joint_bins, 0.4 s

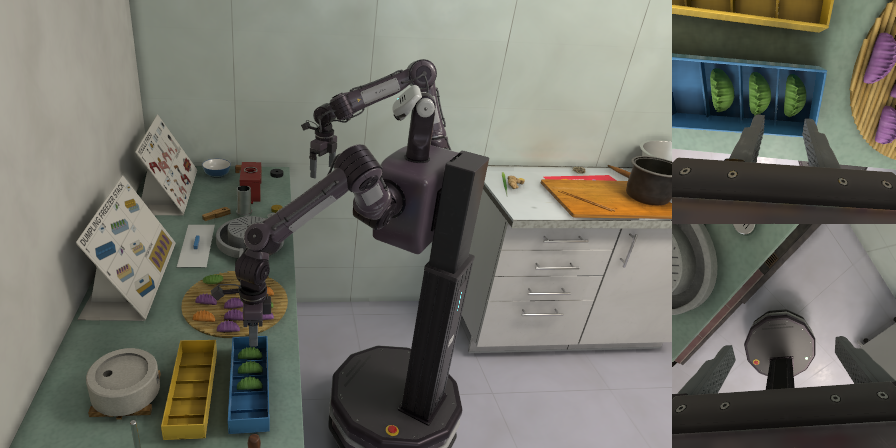R joints 162 7 -143 108 -31 58 -173, 439 -63 243, 0 0 -100, 0 -100 0, 110. L joints 15 140 -68 104 -36 37 -56, 172 649 98, 0 1 -100, 63 -77 0, 42. Torso joints 646. Base. Camera -536 1470 1055, 44 -75 -50, -84 -54 6

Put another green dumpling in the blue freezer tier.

128 128 128 128 128 128 128 255 160 115 176 174 71 95 153 98 128 128 128 128
